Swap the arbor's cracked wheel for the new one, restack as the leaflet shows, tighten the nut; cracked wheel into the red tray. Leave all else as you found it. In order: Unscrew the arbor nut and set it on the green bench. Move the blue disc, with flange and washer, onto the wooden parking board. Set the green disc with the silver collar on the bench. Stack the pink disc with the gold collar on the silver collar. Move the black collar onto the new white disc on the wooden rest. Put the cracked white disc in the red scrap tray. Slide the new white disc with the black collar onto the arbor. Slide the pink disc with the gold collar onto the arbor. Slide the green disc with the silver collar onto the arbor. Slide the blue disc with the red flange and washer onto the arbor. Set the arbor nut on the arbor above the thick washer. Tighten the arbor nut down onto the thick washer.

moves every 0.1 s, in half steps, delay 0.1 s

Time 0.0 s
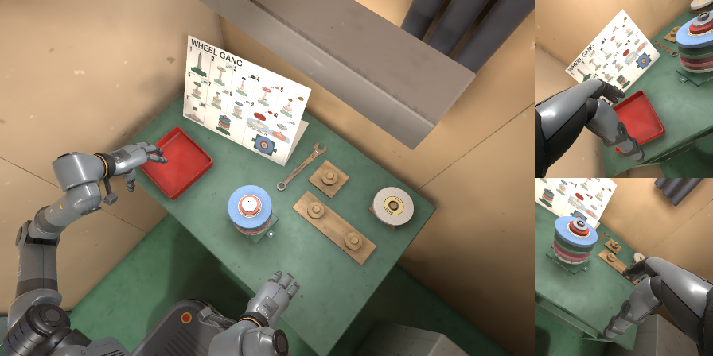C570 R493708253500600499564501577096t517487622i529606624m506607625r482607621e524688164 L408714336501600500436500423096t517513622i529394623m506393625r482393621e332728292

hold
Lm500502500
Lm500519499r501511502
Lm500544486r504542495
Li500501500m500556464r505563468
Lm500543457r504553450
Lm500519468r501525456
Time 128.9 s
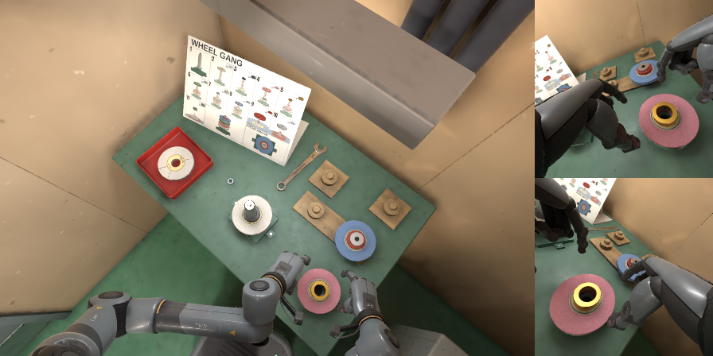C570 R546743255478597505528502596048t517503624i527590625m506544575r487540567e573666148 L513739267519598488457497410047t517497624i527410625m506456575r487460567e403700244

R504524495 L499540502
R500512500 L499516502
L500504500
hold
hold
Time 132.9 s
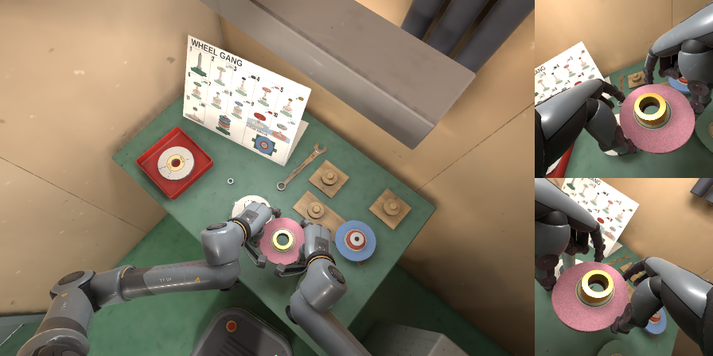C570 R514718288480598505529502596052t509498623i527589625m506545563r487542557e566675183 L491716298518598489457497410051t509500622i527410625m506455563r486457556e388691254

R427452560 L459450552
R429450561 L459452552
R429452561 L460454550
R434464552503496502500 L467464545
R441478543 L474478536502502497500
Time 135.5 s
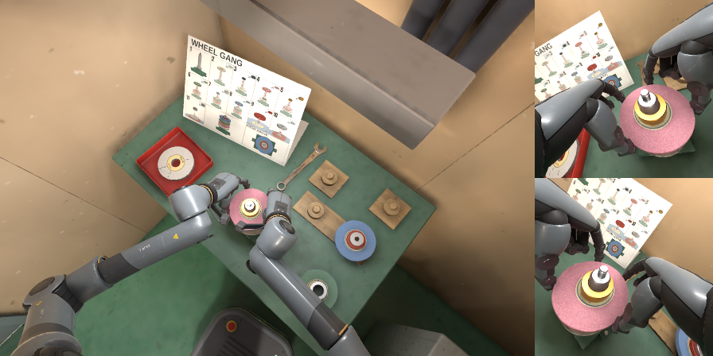C570 R494736312481598503529502596052t509498623i527589625m506545563r487542557e543679209 L470734322518598488458497409051t509500622i527410625m506455563r486457556e379687250

R480526500e486508502 L513526493
R483518499t506510501i500492500r500501500 L512520491t506489501i499508500
R492508497t502503501i500497500r500501500 L502510497t502496501i500503500
R506500492t500499500i500501500r500499500 L489500501t500501500i500499500
R516500490i500501500r500499500 L481498505t500502500i500499500
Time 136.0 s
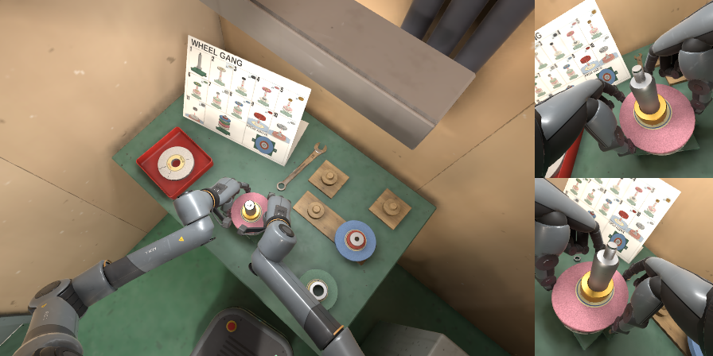C570 R494743312480598504529502596052t509499623i527590625m506545563r486543557e541681209 L469742322519597488457497410051t509500622i528410625m506455563r486457556e380689249

R520500490 L478498508t499503499i500498500
R515498494t501500500i500503500m500499502r500500502 L485498506t502502500i500497500m500501504r500501503
Rt504501500m500500506r500499505 L493500502t505501501m500501507r500501505
Rt506501501m500500506r500499505 Lt506500501m500501508r500501505
Ri500501500m500500506r500499506 L500500500t505499501i500499500m500500506r500501506
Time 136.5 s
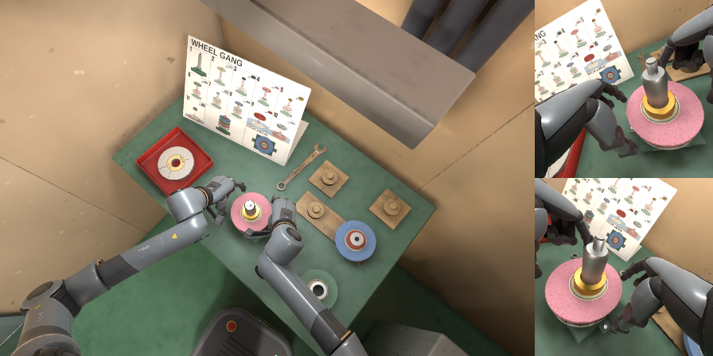C570 R497743310479598504528502596054t510498623i528593625m506544566r487541559e544681206 L466742323520597488457498410055t511503622i528407625m506456567r487458559e377687249

R502500497t504500500m500500505r500499505 L500494500t503499501m500500505r500501505
R512500484t502500500m500499505 L501468498r500501504
R526500470r500500502 L504436495r500500503
R541500458 L509412489t501500500
R549498447t501503500i500497500e550498450 L515400481t501498500i500502500r500500501e485476522
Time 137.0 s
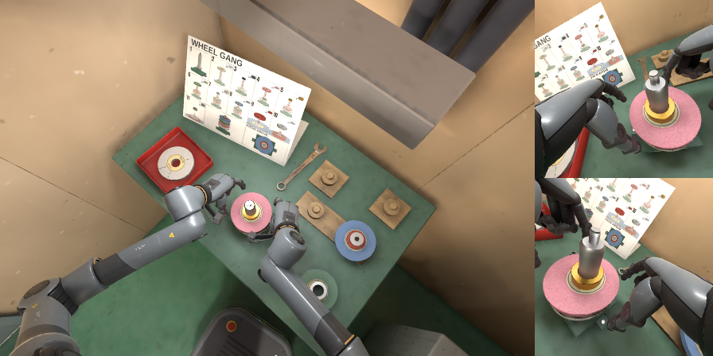C570 R500744307479598504528502596053t516499624i528593625m506544574r487540566e547682203 L466735323520597488457498410054t516502624i528406625m506456574r487460566e376686249

R553498442e552494444 L525402469t501496500i500504500
R552500444t501507501i500493501m500500498r500500499e549494442 L537412456t500499500i500501500
R551500446502500501500t500501500i500499500m500501500r500500501e543492442 L551432441t500495500i499505500m500500499r500500499
R552500444t500504500i500496500r500500499 L561456429t500501500i500501500m500500501r500500499
R552500444t499498500i500502500m500500501r500500501 L567482421t500496500i500505500m500500499
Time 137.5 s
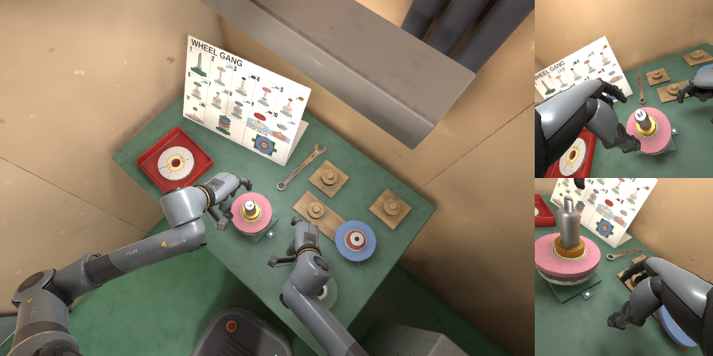C570 R513743292479598505528502596046t517504624i527588626m506544573r487540566e559681188 L474712313520597488457498410050t517499624i528409625m506456574r487460567e376683254

R552500444t500499500i500501500 L570504418t500500499i500499500m500500501r500500501
R552500444 L570520420t500499500r500500501
R552500444 L567530421t500501500
R552500444e532470444 L566538422
R550500443e531464445 L565544424e548526487
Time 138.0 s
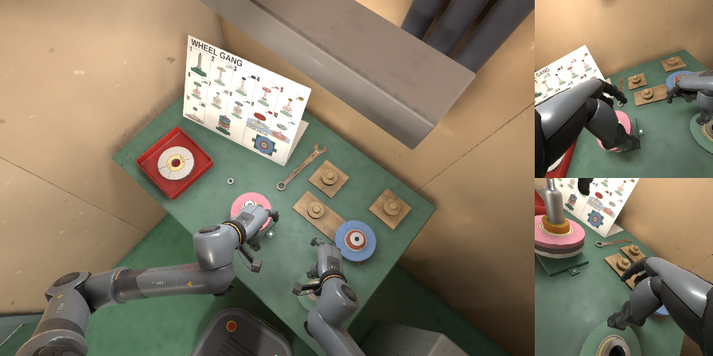C570 R527743277478598505528501596047t517503624i527589625m506544575r487540567e568677171 L492713291520597488457498410047t517497624i527410625m506456575r487460567e388691253

R550500443 L560556430
R552502444 L554566435500500500500
R551510446 L546578445
R548520449 L539588454
R539538457 L529596467e516512480
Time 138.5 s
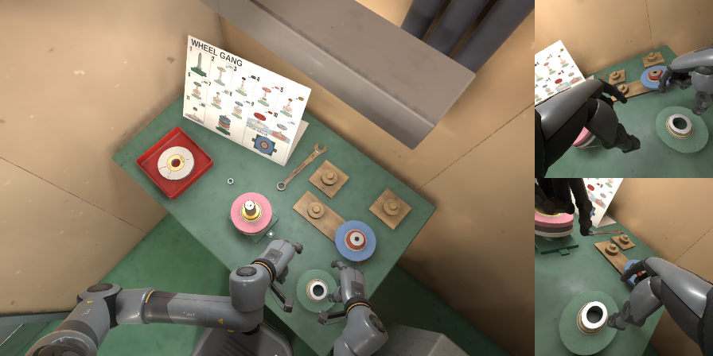C570 R541744261478598505528501596047t517503624i527589625m506544575r487540567e574668155 L508729273519597488457497410048t517498624i527410625m506456575r487460567e399698247

R528554468 L519600476500500500500e512508484
R515552484 L510590487e508506486
R507542495 L504574495
R501524498 L500544500
R498510499 L497518500
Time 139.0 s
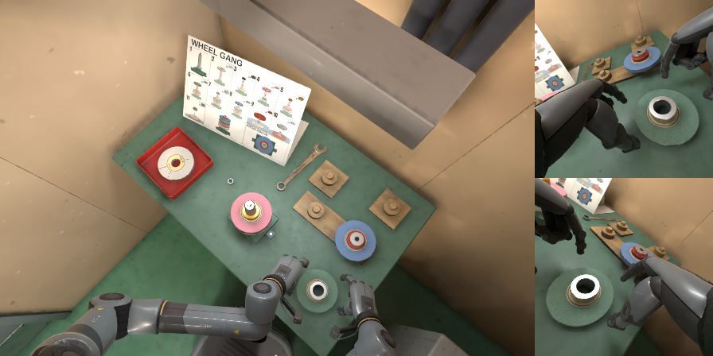C570 R547755254478597505528502596047t517503624i527589625m506544574r487540567e572670150 L513753267519597488457497410048t517498624i527410625m506456575r487460567e403701242

hold
hold
hold
L502500501
R500502500 L502502501
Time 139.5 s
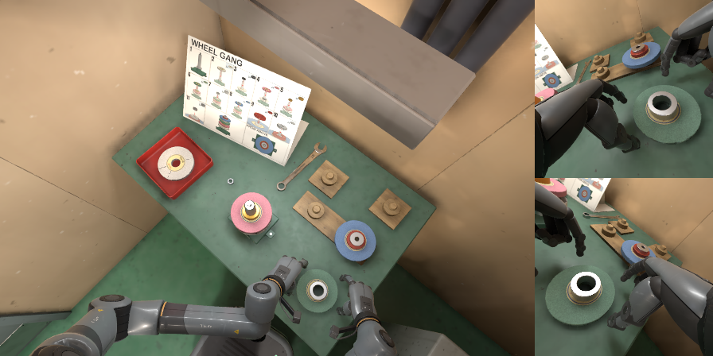C570 R547757254478597505528502596047t517503624i527589625m506544574r487540567e571670150 L513756267519597488457497410048t517498624i527410625m506456575r487460567e403701242

R500512500 L503510500
R498524499 L503520500
R496528499 L506526499
R497528500 L507526501
R494518501 L508516499
